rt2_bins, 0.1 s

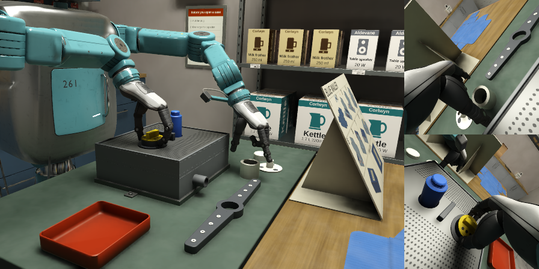R 454 -74 120, 0 0 -100, 100 1 0, 48, tips 15 16 124, 24 79 125, 7 78 125. L 648 100 66, 0 0 -100, -97 25 0, 71, tips 15 12 123, 15 -104 124, 6 -44 80. Base. Camera 932 -725 348, -45 85 -26, 88 47 3

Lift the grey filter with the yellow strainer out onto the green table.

0 128 128 128 128 128 128 168 128 128 128 128 128 128 128 128 128 128 128 128 128 128 128 68 128 128 128 128 128 128 128 128 126 128 128 128
